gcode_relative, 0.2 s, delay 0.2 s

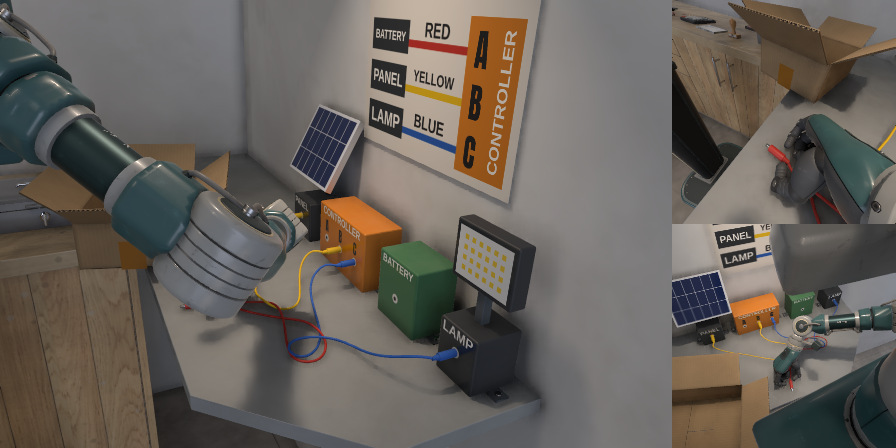R 312 -59 910, -45 -1 -89, -3 100 1, 12, tips 17 28 106, 18 67 108, 6 43 74, -10 40 65, -22 39 60. Base. Camera 87 -869 1410, 48 79 -38, 86 -51 3

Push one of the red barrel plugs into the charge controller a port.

G91 G1 X0.5 Y0.2 Z0.6 A-0.1 B-2.7 C0.0 S12.5
